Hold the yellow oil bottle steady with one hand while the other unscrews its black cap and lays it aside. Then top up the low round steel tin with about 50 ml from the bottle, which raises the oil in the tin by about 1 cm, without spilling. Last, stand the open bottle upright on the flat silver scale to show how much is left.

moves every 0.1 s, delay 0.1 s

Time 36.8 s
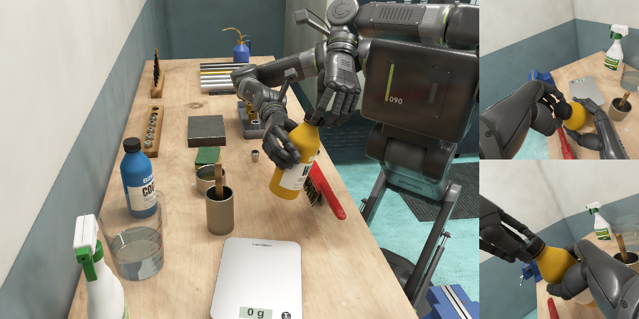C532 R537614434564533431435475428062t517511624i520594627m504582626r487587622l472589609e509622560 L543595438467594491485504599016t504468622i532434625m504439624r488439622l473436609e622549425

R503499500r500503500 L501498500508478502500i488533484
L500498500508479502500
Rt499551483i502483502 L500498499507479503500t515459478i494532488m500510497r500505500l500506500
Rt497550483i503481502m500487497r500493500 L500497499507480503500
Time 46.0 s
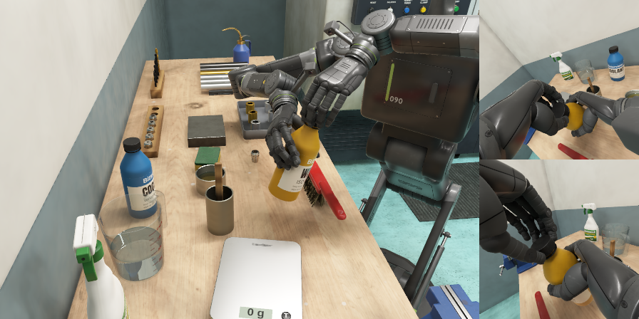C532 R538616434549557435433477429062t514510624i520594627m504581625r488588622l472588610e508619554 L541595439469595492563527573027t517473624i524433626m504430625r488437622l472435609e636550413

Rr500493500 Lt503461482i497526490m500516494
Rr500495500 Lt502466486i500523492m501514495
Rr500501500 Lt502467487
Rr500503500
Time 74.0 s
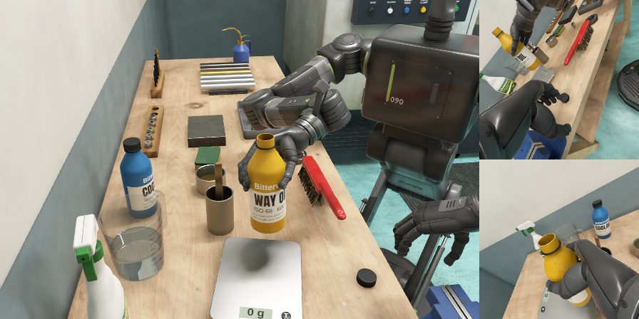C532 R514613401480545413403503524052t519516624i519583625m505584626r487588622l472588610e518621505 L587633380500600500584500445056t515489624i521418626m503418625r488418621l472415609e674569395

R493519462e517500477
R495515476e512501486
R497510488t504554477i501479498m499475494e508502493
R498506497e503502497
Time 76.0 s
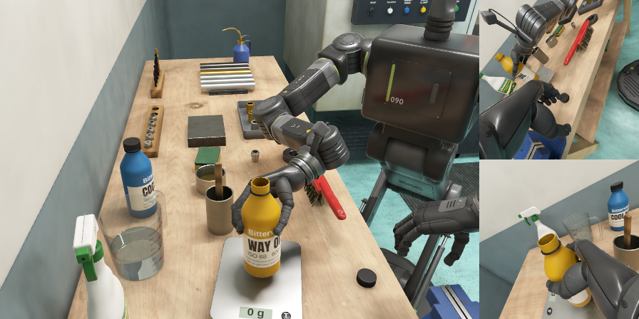C532 R511625386480547414403500522052t520516624i518583625m504583626r487587622l472588610e526622495 L587633380500600500584500445056t515489624i521418626m503418625r488418621l472415609e674569395

R500510501
R500506502m501475494r500493500
R500504502
hold
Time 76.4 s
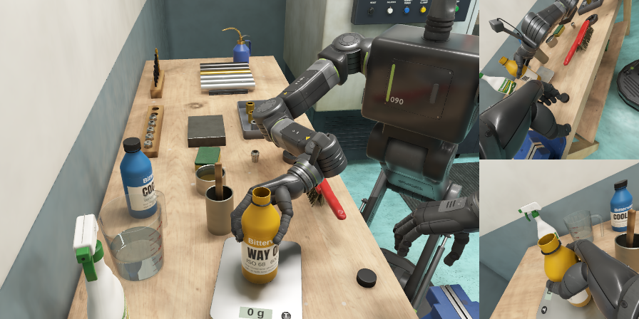C532 R511630386480549415402496520052t520516624i518583625m504583626r487587622l472588610e526624496 L587633380500600500584500445056t515489624i521418626m503418625r488418621l472415609e674569395

hold
hold
R500498501t501530493i501489500m500487498r500497500
Rt501500500i500499500m500499500r500499500
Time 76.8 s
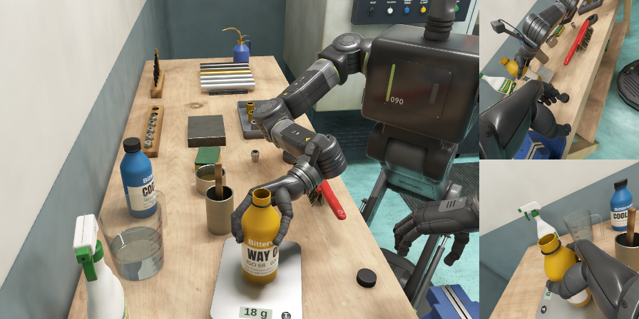C532 R511630386480549415402496520052t520516624i518583625m505583626r487587622l472588610e526624496 L587633380500600500584500445056t515489624i521418626m503418625r488418621l472415609e674569395

Rt500499500i500501500m500501500r500501500l500501500
Rt500499500i500501500m500501500r500502500l500502499
Ri500502500m500502500r500503500l500503499
R500499502t501500500i500502500m500503500r500503500l500504499
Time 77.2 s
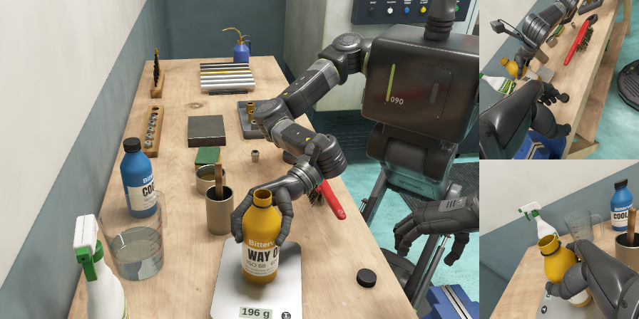C532 R511630385480549415402496520058t519512624i518585625m505585626r487589622l473588610e526624496 L587633380500600500584500445056t515489624i521418626m503418625r488418621l472415609e674569395

Rt499490500i501509500m500508499r500508500l500508497
Rt497483500i502515500m500512499r500513500l500509496
Rt496483500i503519498m500514499r501510500l500510495
Rt497485499i502512499m500513500r501509499l499509496
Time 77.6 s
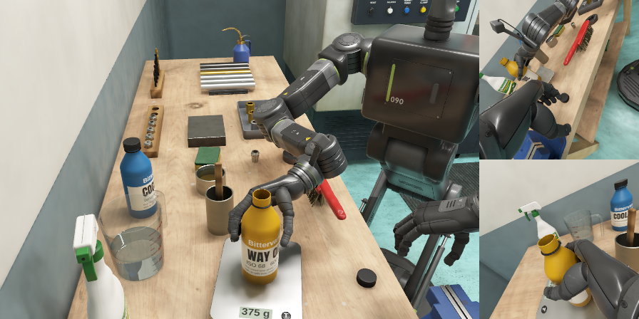C532 R511630386480549415402496520083t518499624i519598625m504596626r487601622l473597606e526624496 L587633380500600500584500445056t515489624i521418626m503418625r488418621l472415609e674569395

Ri501504499
hold
hold
hold
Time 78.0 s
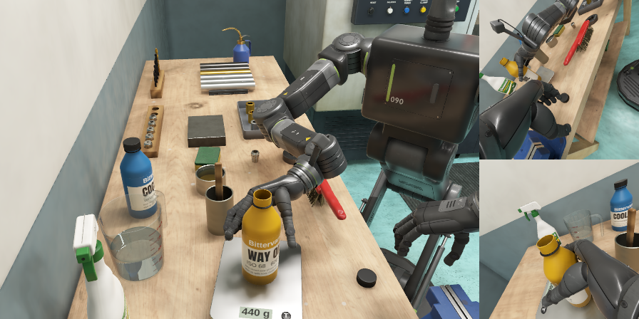C532 R511630386480549415402496520096t515488623i521603625m504606626r488607621l472603603e526624496 L587633380500600500584500445056t515489624i521418626m503418625r488418621l472415609e674569395

R501499504i500504499
R502498509i500505498e495498505
R504496517
R506493526
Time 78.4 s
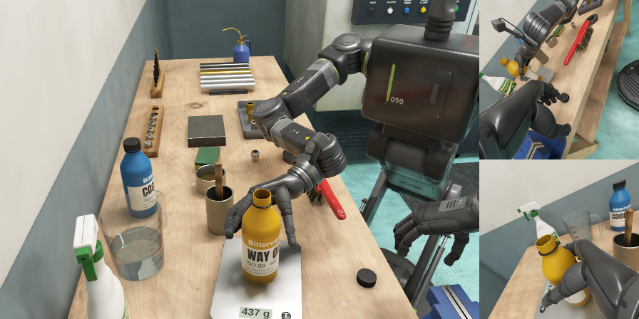C532 R511630387480549415402496520096t515488623i521604625m504606626r488607621l472603603e525624496 L587633380500600500584500445056t515489624i521418626m503418625r488418621l472415609e674569395

R507491533i500503499
R507488536i500503499
R507482534e487498519
R506474529i500501500e487491513
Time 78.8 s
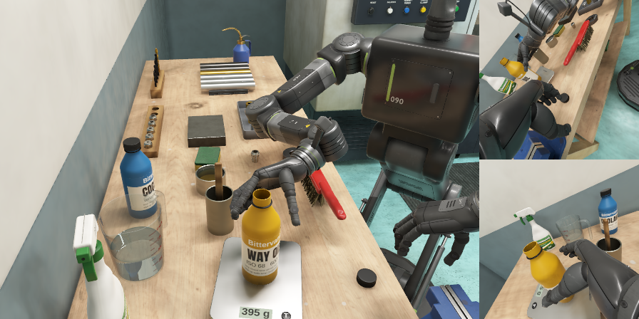C532 R514626399480549415402496520096t516488623i521605624m504606626r488607621l472603603e521626504 L587633380500600500584500445056t515489624i521418626m503418625r488418621l472415609e674569395

R504470521
R502472513
R502479507
hold
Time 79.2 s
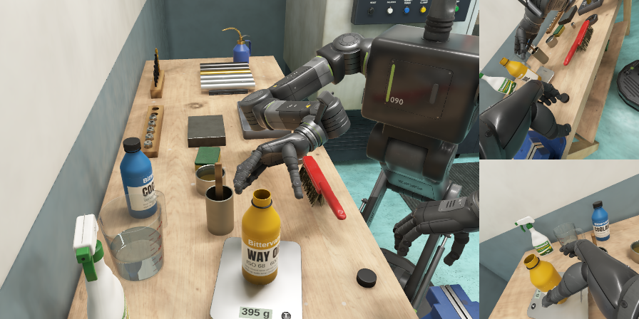C532 R516616406480549415402496520096t516488623i521606624m504606626r488607621l472603603e517622507 L587633380500600500584500445056t515489624i521418626m503418625r488418621l472415609e674569395

hold
hold
hold
hold
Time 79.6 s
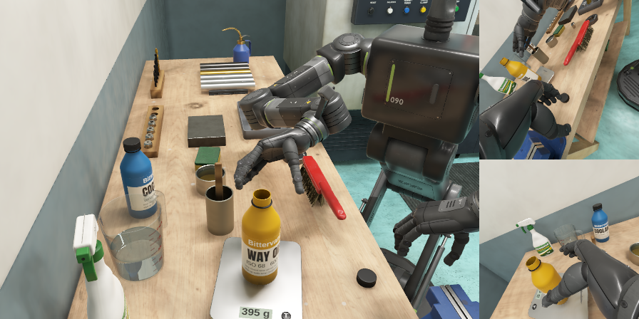C532 R516615406480549415402496520096t516488623i521606624m504606626r488607621l472603603e517621507 L587633380500600500584500445056t515489624i521418626m503418625r488418621l472415609e674569395

R501491505
R502482510
R503469517e494485502
R504463521e492481503
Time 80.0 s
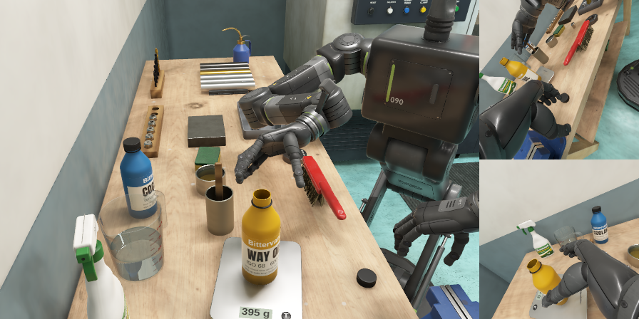C532 R517611408480549415402496520096t516488623i521606624m504606626r488607621l472603603e517621507 L587633380500600500584500445056t515489624i521418626m503418625r488418621l472415609e674569395

R503464520
R503473515
R502485508
hold
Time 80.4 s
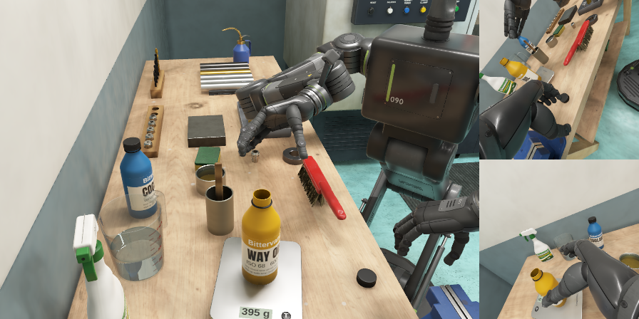C532 R518599415480549415402496520096t516488623i521606624m504606626r488607621l472603603e514615508 L587633380500600500584500445056t515489624i521418626m503418625r488418621l472415609e674569395

hold
R500499501
hold
hold
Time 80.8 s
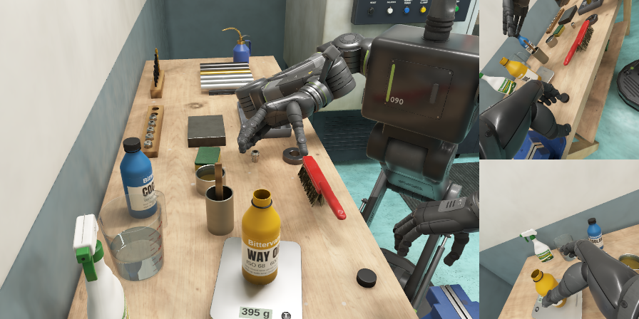C532 R518599415480549415402496520096t516488623i521606624m504606626r488607621l472603603e514614508 L587633380500600500584500445056t515489624i521418626m503418625r488418621l472415609e674569395

hold
hold
hold
hold
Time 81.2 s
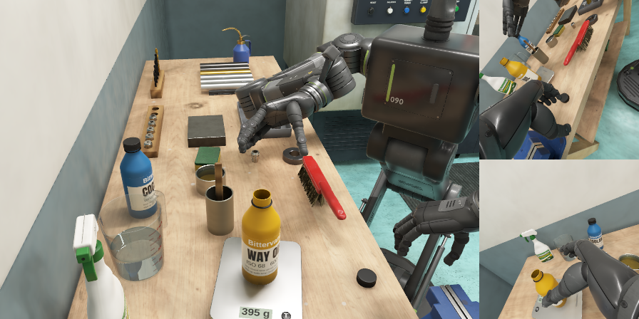C532 R518599415480549415402496520096t516488623i521606624m504606626r488607621l472603603e514614508 L587633380500600500584500445056t515489624i521418626m503418625r488418621l472415609e674569395

hold
hold
hold
hold
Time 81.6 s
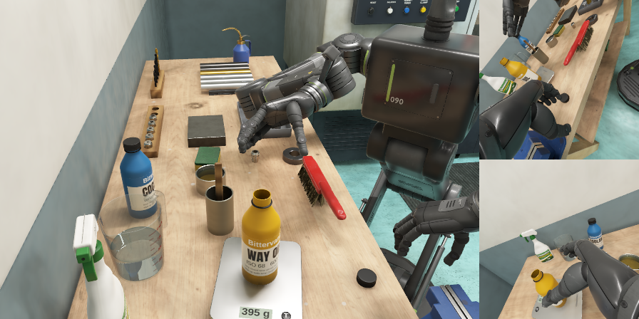C532 R518599415480549415402496520096t516488623i521606624m504606626r488607621l472603603e514614508 L587633380500600500584500445056t515489624i521418626m503418625r488418621l472415609e674569395

hold
hold
hold
hold
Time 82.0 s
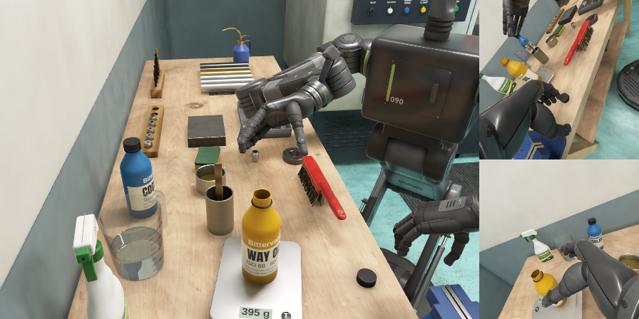C532 R518599415480549415402496520096t516488623i521606624m504606626r488607621l472603603e514614508 L587633380500600500584500445056t515489624i521418626m503418625r488418621l472415609e674569395

done
